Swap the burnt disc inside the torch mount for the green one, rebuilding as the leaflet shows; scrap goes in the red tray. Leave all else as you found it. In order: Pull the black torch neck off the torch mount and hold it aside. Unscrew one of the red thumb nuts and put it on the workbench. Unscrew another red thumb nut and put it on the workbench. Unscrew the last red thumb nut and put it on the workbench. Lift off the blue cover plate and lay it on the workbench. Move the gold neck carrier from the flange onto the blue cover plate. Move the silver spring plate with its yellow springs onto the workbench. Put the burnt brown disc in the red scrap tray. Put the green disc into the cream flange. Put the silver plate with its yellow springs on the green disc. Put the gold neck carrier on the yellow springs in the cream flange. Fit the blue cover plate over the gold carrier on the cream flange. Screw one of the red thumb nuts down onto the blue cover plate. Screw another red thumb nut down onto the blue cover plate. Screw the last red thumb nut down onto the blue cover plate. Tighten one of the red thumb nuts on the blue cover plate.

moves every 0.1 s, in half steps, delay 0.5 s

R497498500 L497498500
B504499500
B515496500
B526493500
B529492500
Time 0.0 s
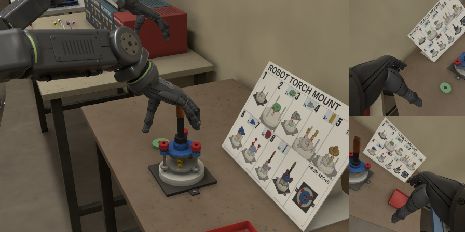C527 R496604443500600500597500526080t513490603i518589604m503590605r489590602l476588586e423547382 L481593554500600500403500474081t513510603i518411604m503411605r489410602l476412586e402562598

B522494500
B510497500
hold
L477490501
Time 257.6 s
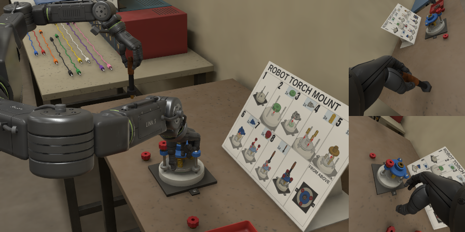C527 R502643467500600501550499587050t512508604i520571605m505571605r492534555l482533550e457578384 L460629599500600500410500543015t514476604i518447606m504450605r490455602l477454592e366590614

R507552478500508500500
R504542488
R501526496
hold
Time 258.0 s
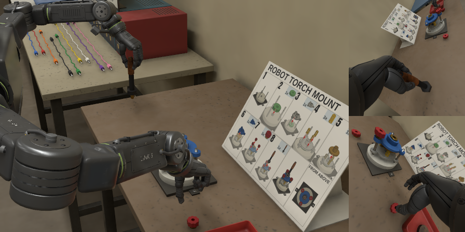C527 R507657453500600500567500575050t512508604i520571605m505571605r492534555l482533550e452587378 L460629599500600500410500543015t514476604i518447606m504450605r490455602l477454592e366590614

hold
hold
R498504499t500504500i500497500m500497500
R498512499t500506500i500495500m500495500
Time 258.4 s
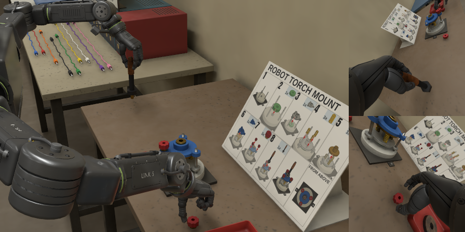C527 R509666449500600500570500571050t512508604i520571605m505571605r492534555l482533550e452590378 L460629599500600500410500543015t514476604i518447606m504450605r490455602l477454592e366590614

R497518500i500495500m500495500
R496518499t500505500i500495500m500495500 Lt501486496i498514495
R496516499t500504500i500495500m500495500
R496516499t500504500i500495500m500495500
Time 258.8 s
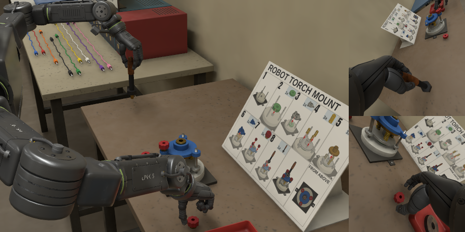C527 R509667449500600500570500571050t512508604i520571605m505571605r492534555l482533550e452591378 L460629599500600500410500543015t514476604i518447606m504450605r490455602l477454592e366590614

R498510499t500504500i500495500m500495500
Rt500504500i500495500m500494500
Rt500504500i500495500m500495500
R498500499t500504500i500494500m500494500
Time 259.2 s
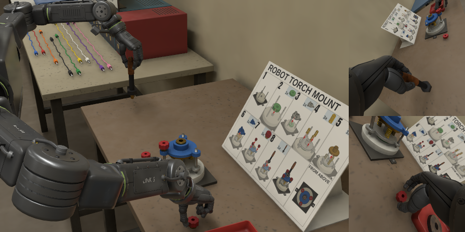C527 R508670449500600500570500571037t512514604i520564605m505564605r492534555l482533550e453592379 L460629599500600500410500543015t513476604i517447606m504450605r490455602l477454592e366590614

Rt500504500i500494500m500494500
Rt500501500i500498500m500499500
Rt501509498i499496499m500497498r500500499
Rt502518495i498493497m500494496r500500497l500500498
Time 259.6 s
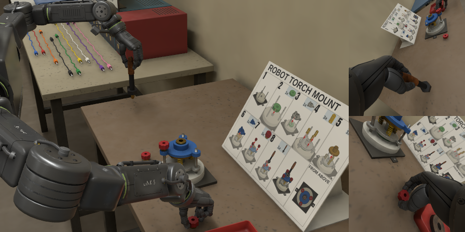C527 R508672449500600500570500571026t513519604i520558605m505557606r492534555l482533550e453593379 L460629599500600500410500543015t513476604i516447606m504450605r490455602l477454592e366590614

Rt502523493i498490497m500491496l501500498
Rt502521493i498489496m500491496l501500498
Rt502521493i498488496m500490496r500500498l501500498 Lt500486496i500513496
Rr500500498
Rr500500498l500500498
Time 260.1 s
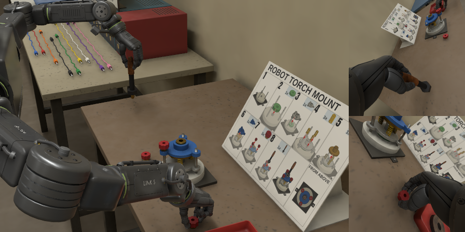C527 R508672449500600500570500571023t512519605i521555606m505554606r492534555l482533550e453593379 L460629599500600500410500543015t513476604i516447606m504450605r490455602l477454592e366590614

hold
Rr500500498l500500498
R498496499
R497482500
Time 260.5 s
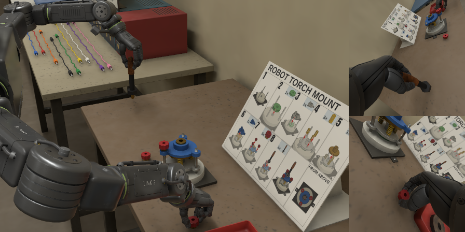C527 R508672449500600500570500571020t513522604i520555605m505554605r492534552l483533547e453593379 L460629599500600500410500543015t513476604i516447606m504450605r490455602l477454592e366590614

R498466503r500501498l500501499
R499450514500494500500
R500442530500486500500
R503438557500474500500
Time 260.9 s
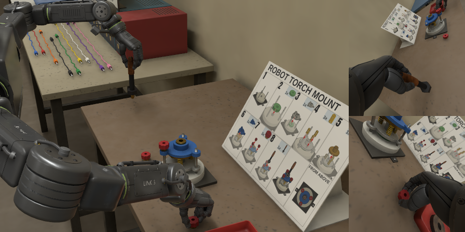C527 R508672449500600500570500571020t513522604i520555605m505554605r492534550l482533545e453593379 L460629599500600500410500543015t512476604i517447606m504449606r490455602l477454592e366590614

R505438581500462500500
R506438596500454500500t501521493r499501499l500501499
R505438601500452500500
R505436601500452500500
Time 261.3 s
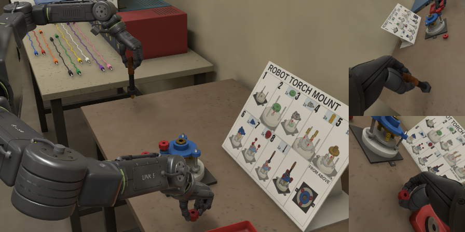C527 R508666451500600500569500572020t513522604i520555605m505554605r492534548l482534544e453591378 L460629599500600500410500543015t512476604i517447606m504449606r490455602l477454592e366590614

R505436601500452500500e550482574
R505438601500452500500e548484580
R505442595503454500500
R504458582503460500500
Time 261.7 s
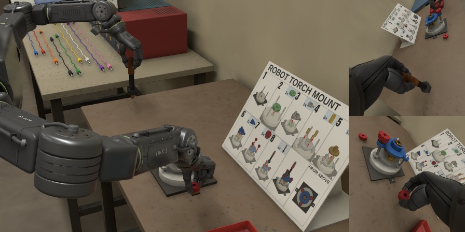C527 R510655465500600500551500586020t513522604i520555605m505554605r492535547l482534543e459587385 L460629599500600500410500543015t512476604i517447606m504449606r490455602l477454592e366590614

R502478561503468500500
R501504536
R498522516500492500500
R499522504
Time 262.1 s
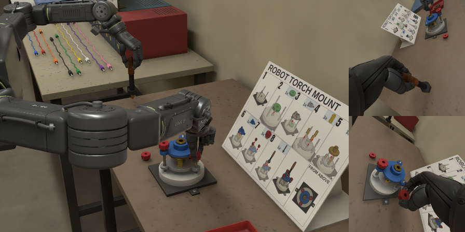C527 R511644483500600499523501597020t512522604i520555605m505554605r491535547l482535543e468583397 L460629599500600500410500543015t512476604i517447606m504449606r490455602l477454592e366590614

hold
hold
hold
hold
